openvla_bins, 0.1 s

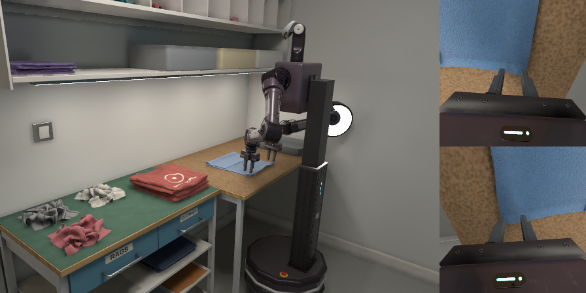R 348 83 2201, -10 94 32, -80 -27 54, 30. L 172 143 1974, -11 94 33, 79 28 -54, 32. Base. Camera 1517, 3 -96 -28

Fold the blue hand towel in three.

128 128 128 128 128 128 69 128 128 128 128 128 128 73 128 128 128
